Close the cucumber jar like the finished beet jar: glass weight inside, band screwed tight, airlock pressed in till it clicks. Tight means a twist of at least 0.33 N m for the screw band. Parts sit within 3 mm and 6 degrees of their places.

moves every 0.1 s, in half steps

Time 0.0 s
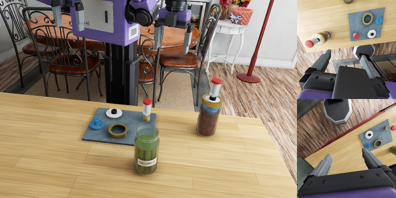C531 R430560475500600500591500459094e365530523 L525566444500600500409500541094e480489511

hold
B501500503
B502500512
L500500500 B504500524
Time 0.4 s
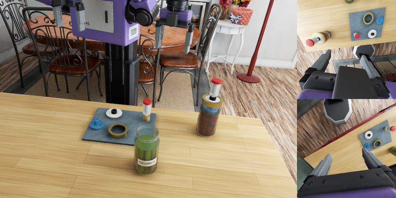C531 R431560474500600500592500461094e366530522 L527565445500600500408500540094e481489511

L503500500 B507500538
R504500498 B509500549
R504500498 L504502501 B511501559
B513501567
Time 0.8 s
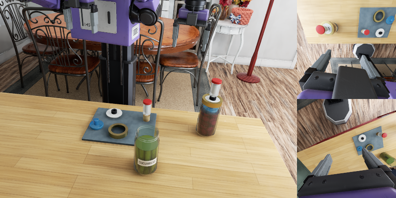C531 R443560469500600500596500472094e373530508 L542566452500600500404500528094e488489512

L503500502 B514501574
R502500501 B515501578
B515501582
B516501583
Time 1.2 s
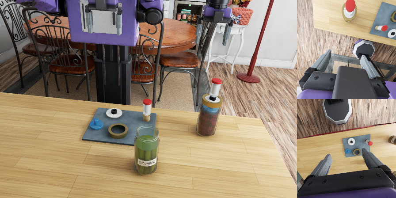C531 R465560464500600500600500493094e388530487 L565566468500600500400500507094e500489516

R502500501 B515501583
B515501580
B514501575
B513501568
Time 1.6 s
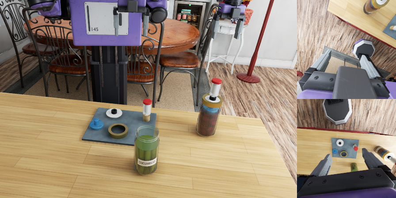C531 R492560464500600500598500519094e409530468 L588566494500600500402500482094e511489522

B511501559
B509501549
B507501538
R496498499 L496498499 B505500526
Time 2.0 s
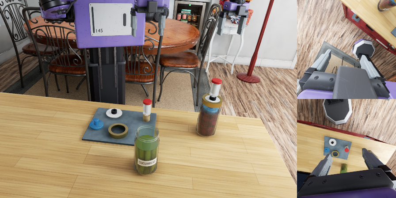C531 R505560467500600500595500532094e424530459 L596566509500600500405500469094e517489527

B503500514
L495498497
hold
hold
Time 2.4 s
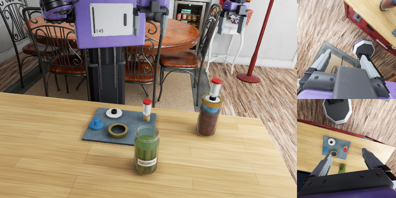C531 R506560467500600500594500533094e427530458 L597565510500600500405500467094e518489528

L500500500
R500500500
hold
hold
hold
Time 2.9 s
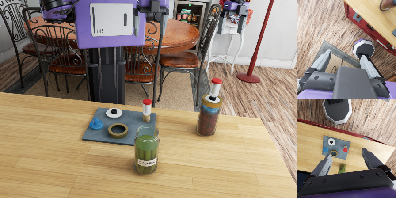C531 R506560467500600500594500533094e426530458 L597566510500600500405500468094e518489528

hold
hold
R493510490506508495500
R485520480511516488500
R477530467520526480500
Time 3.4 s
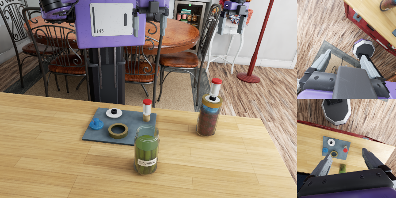C531 R506561466502600502595498530094e425532456 L597566510500600500405500467094e518489528

R473538459523532475500
R472542453527536473500
R470544452527538473500
R473544451527538473500
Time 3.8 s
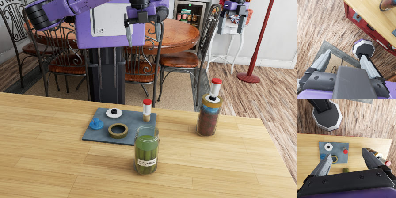C531 R502567460517598513598482512094e415545451 L597566510500600500405500467094e518489528

R473544451527538473500
R474544450527538473500
R476546448528538471500
R476546448528540471500
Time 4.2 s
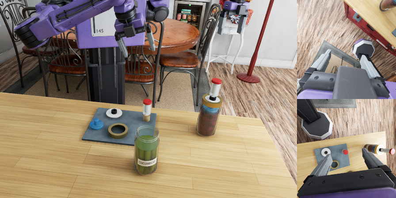C531 R498573452534592521594467490094e404560449 L597566510500600500405500467094e518489528

R478546448528540471500e440602519
R478546448527538473500e441596524
R480546446527538473500e437580526
R480546446527538473500e430560526
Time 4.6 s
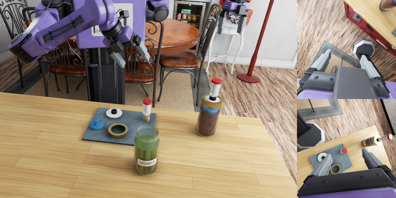C531 R495580444552582525584457466094e395575452 L597566510500600500405500467094e518489528

R481546444527538473500e425544525
R481544444528538471500e424534527
R484544444528538471500e429528528
R484544444528540471500e430524529
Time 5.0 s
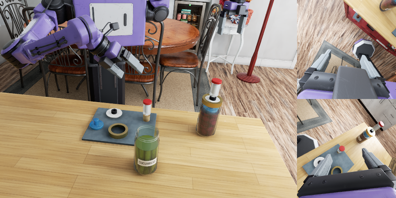C531 R492587436568569524568452444094e384581456 L597565510500600500405500467094e518489528

R486544444528540471500e436520528
R486544444528540471500e440518529
R485544442527538470500e446514528
R486544441525538471500e451512527
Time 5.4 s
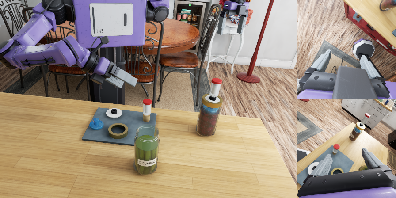C531 R490593428582554518547453426094e375584460 L597566510500600500405500467094e518489528

R486546441525538471500e458510524
R487546439527540473500e468516524
R487548439528540471500e475520524
R487548439528540471500e483526524
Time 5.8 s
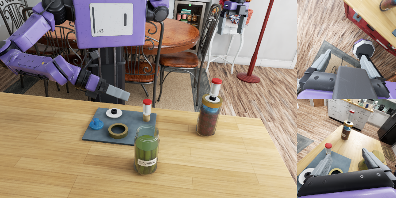C531 R488600419591540507525459412094e370586464 L597566510500600500405500467094e518489528

R487548439527538470500
R487550439525538471500
R488550437525538471500e504542525
R490552439528540471500e511544525
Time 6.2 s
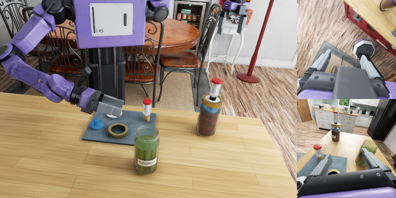C531 R486608410597525493501470405094e369592468 L597566510500600500405500467094e518489528

R491550437528540471500e517544524
R491552437528540471500e523548526
R490552439527538473500
R489550443526536474500
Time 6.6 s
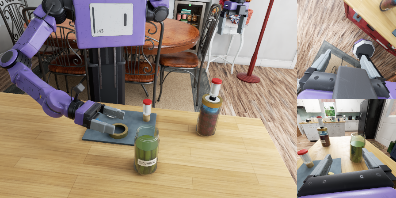C531 R485615400596513476478486403094e372598471 L597566510500600500405500467094e518489528

R492546450522532476500
R492534463517524483500
R495524477511516488500
R497512488
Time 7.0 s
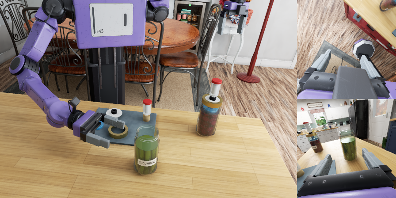C531 R484620394593506465465498406094e377605475 L597566510500600500405500467094e518489528

hold
R500502497
hold
hold
hold
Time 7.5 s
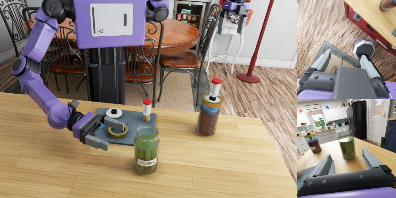C531 R483622393593505463462500407094e378606476 L597566510500600500405500467094e518489528

R520498492
R542498483
R567498472
R583500466
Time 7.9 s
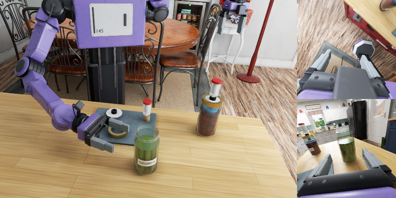C531 R489621390593505463463500407094e382606474 L597565510500600500405500467094e518489528

R591500462
R595500460
R591500462
R586500466
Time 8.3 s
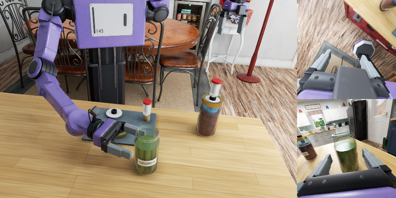C531 R503622384593505463463500407094e398604469 L597566510500600500405500467094e518489528

R571500472
R554500480e566470483
R532500486
hold
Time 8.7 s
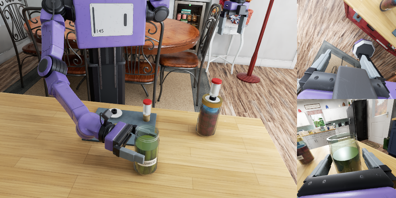C531 R511622381593505463463500407094e410600466 L597566510500600500405500467094e518489528

hold
R501498498500502500468
hold
hold
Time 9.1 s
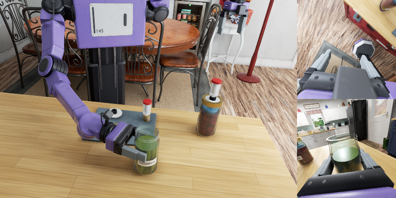C531 R511622380592505462462500407076e411599466 L597566510500600500405500467094e518489528

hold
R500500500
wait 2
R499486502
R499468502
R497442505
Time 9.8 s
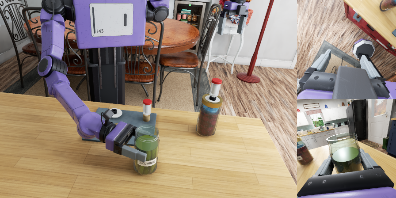C531 R511621380592506462462500408076e409599466 L597566510500600500405500467094e518489528

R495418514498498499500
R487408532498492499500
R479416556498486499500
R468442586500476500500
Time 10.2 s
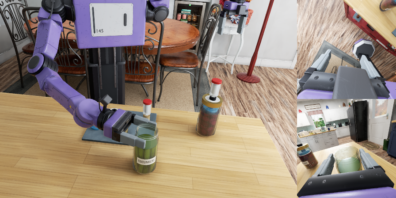C531 R510609384593505464464500407078e400597463 L597565510500600500405500467094e518489528

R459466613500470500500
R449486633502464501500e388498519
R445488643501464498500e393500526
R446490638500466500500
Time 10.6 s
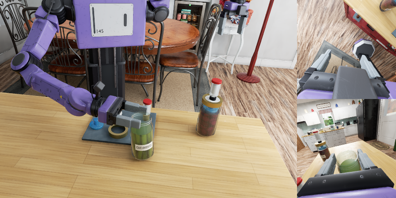C531 R503605400597506478478500402067e384596465 L597566510500600500405500467094e518489528

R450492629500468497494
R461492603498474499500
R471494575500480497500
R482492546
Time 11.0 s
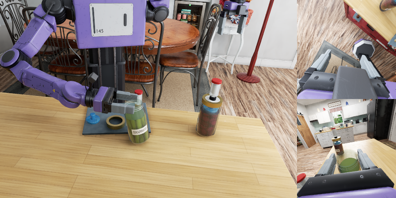C531 R497605416599506491491500400067e373596469 L597566510500600500405500467094e518489528

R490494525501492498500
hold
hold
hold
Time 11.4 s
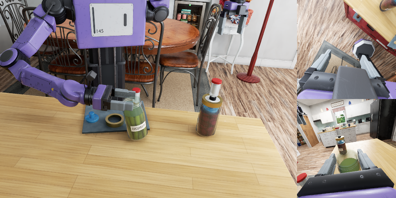C531 R496604420600505496496500400067e371596470 L597566510500600500405500467094e518489528

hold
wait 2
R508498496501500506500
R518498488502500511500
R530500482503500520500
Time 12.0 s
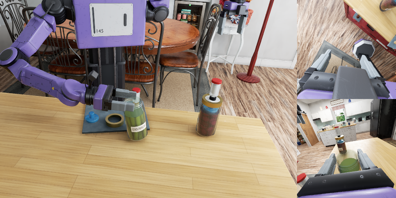C531 R497605419600509496496501400067e372595468 L597566510500600500405500467094e518489528

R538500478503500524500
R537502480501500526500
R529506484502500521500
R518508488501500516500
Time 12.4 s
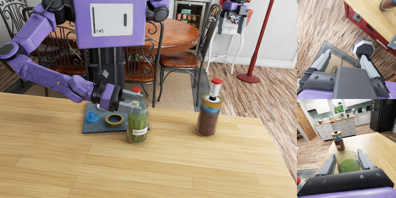C531 R502606416598522497496502400067e376587461 L597566510500600500405500467094e518489528

R509510494500502507527
hold
R501512498
hold
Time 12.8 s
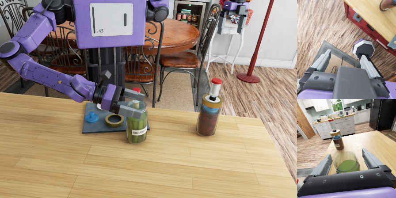C531 R503607416597524496495501400094e377585460 L597566510500600500405500467094e518489528

hold
hold
hold
R499512502499500494500
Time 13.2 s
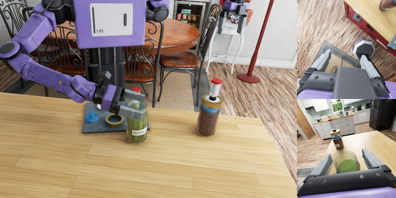C531 R503607416597524496495501400094e377586460 L597566510500600500405500467094e518489528

R498526503498500489500
R497544505498498482500
R495554504497500476500
R495558504499500474500
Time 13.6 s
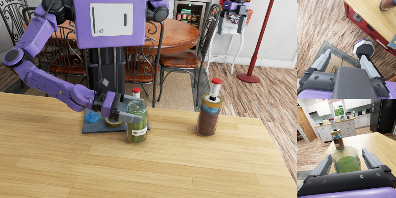C531 R503613417599515496496501400094e379593464 L597566510500600500405500467094e518489528

R495556504497500476500
R495548504498500482500
R496538502
R497526500
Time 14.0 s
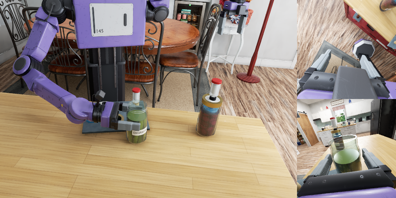C531 R502620417600506496496500400094e383603471 L597566510500600500405500467094e518489528

hold
hold
R500502500500500500462
hold
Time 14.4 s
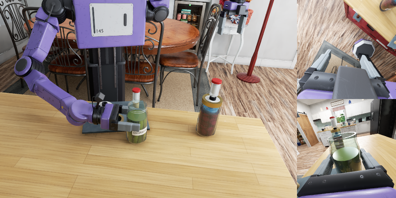C531 R502622417600505496496500400075e383604472 L597566510500600500405500467094e518489528

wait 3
R502496501
R502490501
R502478501
R500464500
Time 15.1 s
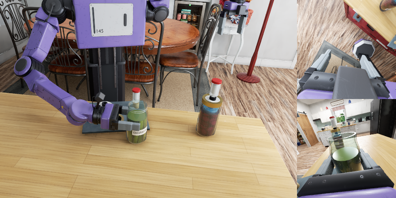C531 R502622417600505496496500400075e383604472 L597566510500600500405500467094e518489528

R500454500
R499456502
R499462502
R499470502
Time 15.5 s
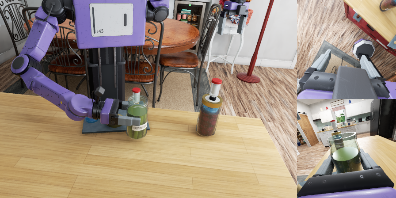C531 R502616417600506496496500400075e381602470 L597566510500600500405500467094e518489528

hold
hold
hold
hold
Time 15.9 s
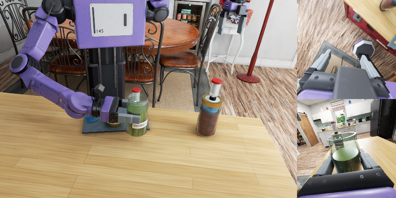C531 R502614417600506496496500400075e381601470 L597566510500600500405500467094e518489528

hold
hold
hold
R500496503
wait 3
L497502500502500501500
R499494502 L490510497504502505500
L479524492509502509500e508500499
L463538486512504514500e514502498
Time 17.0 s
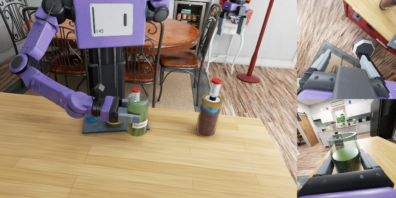C531 R502614417600506496496500400075e381601470 L596567509498600502405499468094e518489528

R499496502 L448552480519506518500e518502498
L432562478524510525500e523504495
L417570475530514527500e529506494
L403574475536516528500e533508492
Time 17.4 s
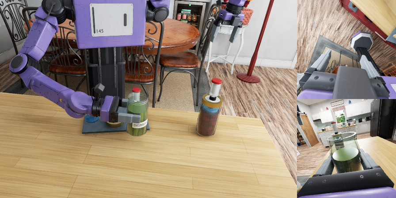C531 R502613417600506496496500400075e381601470 L587575506488598513405492471094e521490527

L391576474540520526500e537508492
L381574474545522523500e540510489
L374572476546524515500e541514487
L371570477547526507500e539518484
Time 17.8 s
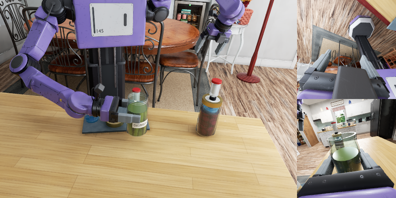C531 R502614417600506496496500400075e381601470 L570587502479591537403486479094e526491525

L369570477543526494500e537520480
L367570476537526482500e534524473
L364570477528526471500e529528469
L359570473516526464500e524530466
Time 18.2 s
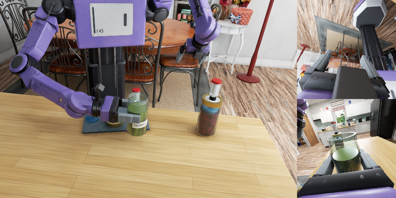C531 R502614417600506496496500400075e381601470 L553597499488582556401493489094e531494522

L354566470501524461500e523534465
L345558466488522462500e520534465
L339548464473518469500e520534468
L331536461461514475500e519532470
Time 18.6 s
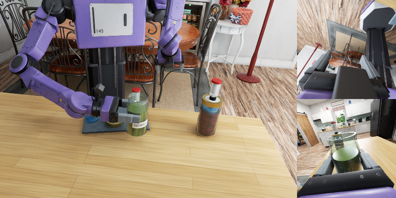C531 R502614417600506496496500400075e381601470 L528607494515581557401516503094e534500516

L327520463452508485500e520530475
L325506463447502494500e519530477
L327490467445498505500e521528481
L332478471446492513500e520526482
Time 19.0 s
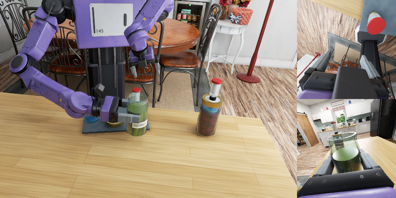C531 R502614417600506496496500400075e381601470 L503610488522591535403523502094e536504512

L343466476450488518500e518524486
L355458483455486522500e517522487
L372456487461484524500e515520489
L391456491468484524500e514516490
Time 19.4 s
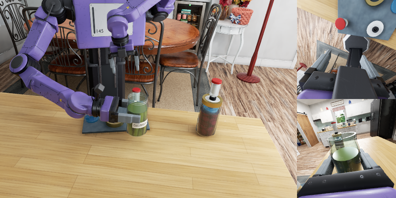C531 R502614417600506496496500400075e381601470 L480605484512598512401513492094e538507510

L413460494474486523500e512514494
L435468498482490519500e511510495
L458478500488494513500e507508497
L477488501
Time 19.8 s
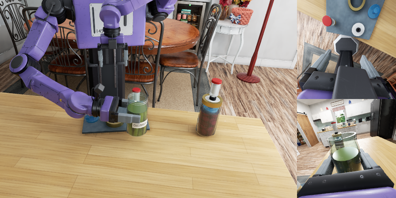C531 R502614417600506496496500400075e381601470 L469599484502600501401502485094e539509509

hold
hold
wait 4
L499498504
hold
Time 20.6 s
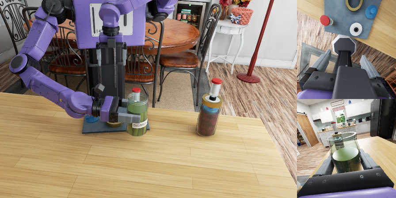C531 R502614417600506496496500400075e381601470 L468599484500600500401500484094e540509509

hold
hold
hold
R499484502 L500524500500500500466
R499472502e491486491 L500550500
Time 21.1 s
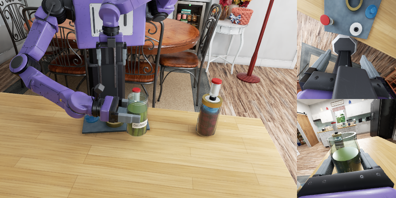C531 R502613417600506496496500400075e380601470 L468599484500600500401500484082e540509509

R499460502e489480487 L500590497e482538463
R500458503e488480486 L501618496e475552453
R502466501e491484491 L501640496e470566446
R500480500e495492494 L501648496e465572446
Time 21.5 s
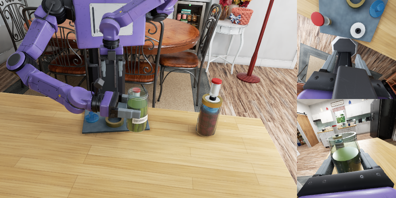C531 R502608417600506496496500400075e379598468 L468614483500600500401500484060e536516503

Re498496499 L501646496e463576449
L501638496e464576454
L501616498e470566463
L501588498
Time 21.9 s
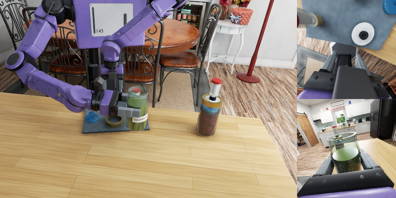C531 R502607417600506496496500400075e379597467 L468636482500600501401500484060e531527495

L503554490
L507528480
L513510472499504502500
L524504470500508500500
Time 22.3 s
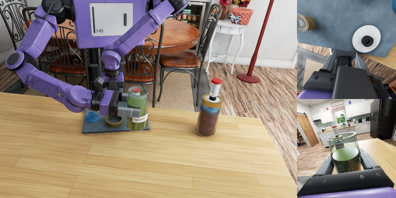C531 R502607417600506496496500400075e379597468 L468642480500600500401500484060e530532494

L536500464500514500500
L547500458500518500500e544516507
L553500454500522500500e550518509
L555500451500522500500e552522510
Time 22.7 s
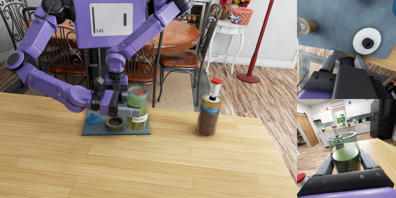C531 R502607417600506496496500400075e379597468 L474643474500600501400500493060e535534494

L553500450498522499500
L549500452498522499500
L543500457498520499500
L534498466500516500500
